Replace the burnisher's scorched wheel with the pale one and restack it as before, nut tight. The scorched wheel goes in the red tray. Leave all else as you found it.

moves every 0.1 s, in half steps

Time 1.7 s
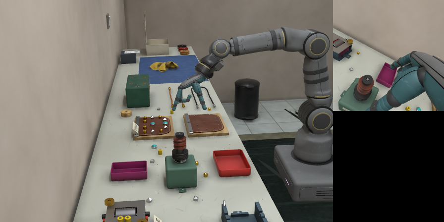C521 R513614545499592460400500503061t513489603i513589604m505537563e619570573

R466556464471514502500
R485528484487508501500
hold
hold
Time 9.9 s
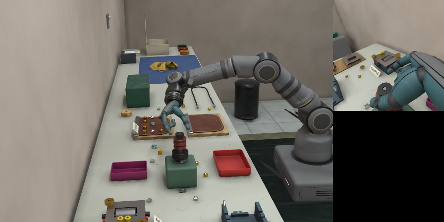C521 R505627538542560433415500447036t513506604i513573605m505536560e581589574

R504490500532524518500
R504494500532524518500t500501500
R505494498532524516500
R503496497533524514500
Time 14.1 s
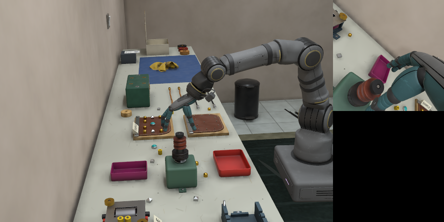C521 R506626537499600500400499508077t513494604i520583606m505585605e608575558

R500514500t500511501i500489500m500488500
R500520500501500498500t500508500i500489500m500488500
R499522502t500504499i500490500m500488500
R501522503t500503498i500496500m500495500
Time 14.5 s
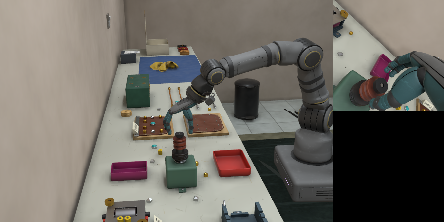C521 R506629537500600500400500508052t513505605i520569606m505570605e608575557

R501518503t500507499i500496500m500495500
R503514497t500502500
R516510480m500498500
R530506464t500501500
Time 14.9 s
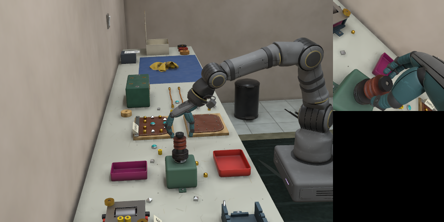C521 R507631535500600500400500508046t513508605i520566606m505567605e608575557

R535502462t500508499i500497499m500497499
R533502469t501514498i500494499m500493498
R534502489t501516498i500493499m500488498
R536502507t500497501i500503501m500497500
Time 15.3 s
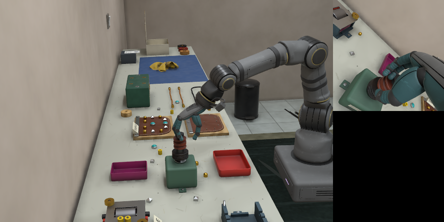C521 R513631530500600500400500508027t514522603i520560605m505563604e612573558

R532500529t499492501i500505501m500502501
R525502543m500504501
R511504557m499502501
R495506560m499504501
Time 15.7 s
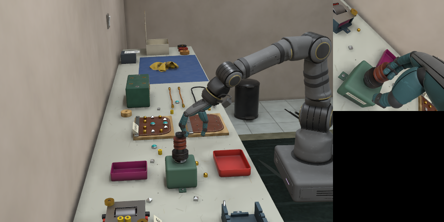C521 R518630537500600500400500508039t513513604i520565606m506563605e616571564

R479506550m498505501
R470504536
R464504517i501506500m499500500
R465504496i501507500m500499500
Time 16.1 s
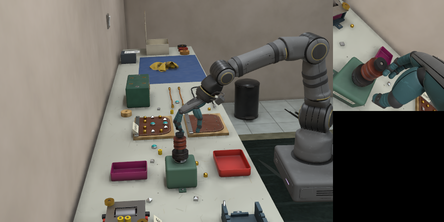C521 R513630543500600500400500508039t513513604i519562605m505567606e615572564

R472504473i501508500m501499500
R478504456i501507500
R489502443i502505500
R501502441e496508471
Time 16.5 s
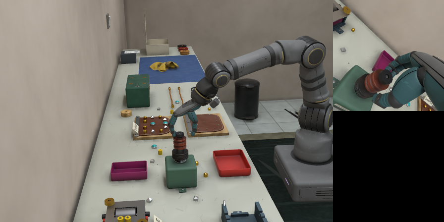C521 R509630536500600500400500509046t513513604i520571605m505570606e611574559

R514502452i502497500
R522502463i500496500m501494499
R532502484m500491498
R537502505i499497500m500491498
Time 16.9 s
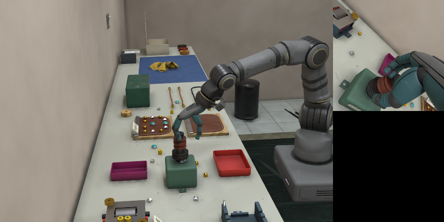C521 R514630530500600500400500508042t512512604i520567605m506567605e612573557

R533502527m499494499
R525502543
R510502555
R496504558m499502501
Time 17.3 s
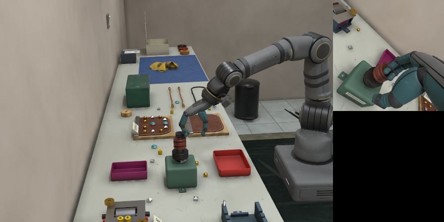C521 R518630537500600500400500508038t512512604i520566605m505561604e617571564

R480506548m499504501
R470504536m500504501
R464504517i500505501
R465504496i501507501m500502500
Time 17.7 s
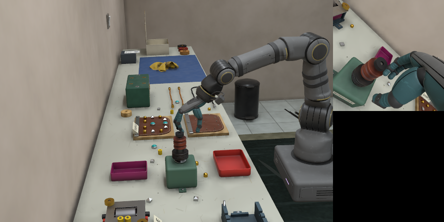C521 R513630543500600500400500508039t512513604i519562605m505565605e615572563

R472504473i501508501
R478504456m500501500
R489504443i502504500
R501502441
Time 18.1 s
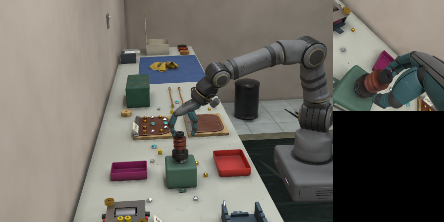C521 R510630536500600500400500509046t512513604i520571606m504570605e611574558

R512502449i502496500
R523504461i500496500m501494499
R532502484m501491499
R536502507i499498500m500490499
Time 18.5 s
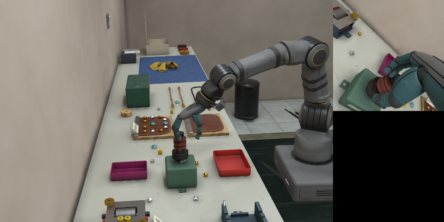C521 R514630530500600500400500508042t512512604i520567606m506567605e612573557

R533500527
R525502543m500496500
R510504555
R496506558m499501501
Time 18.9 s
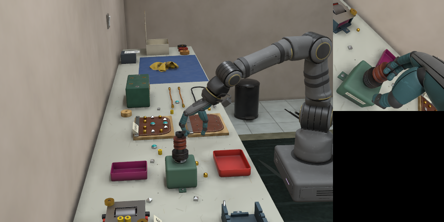C521 R518630537500600500400500508038t512512604i520566605m506561604e617571564

R480506548m499503501
R468504535m499504500
R462504516i500505500m500504500
R464504493i501506500
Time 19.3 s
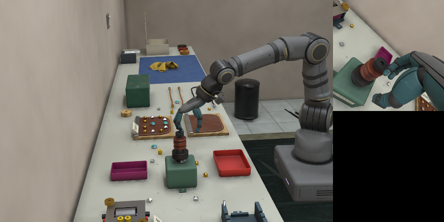C521 R513630543500600500400500508039t512513604i519562605m505565605e615572563

R472504471i501507500
R477504458i501507500
R479504465i502504500
R479504477i502499500
